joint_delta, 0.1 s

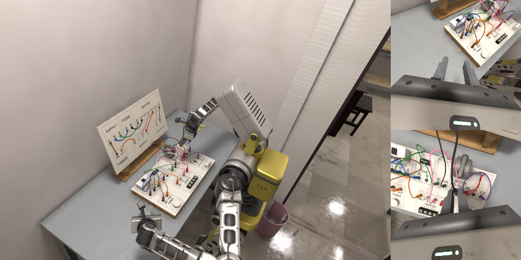R joints 103 35 -103 117 81 -69 56, 427 -67 1018, 29 15 -94, 48 -88 1, 11. L joints 92 119 -101 117 130 -56 -69, 309 397 1018, 48 -58 -66, -77 -64 0, 36. Torso joints 452. Base. Camera -46 828 1960, 31 -71 -63, -86 -49 12

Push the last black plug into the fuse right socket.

R470401488529328492739489 L500500500500500500499500 B500500500
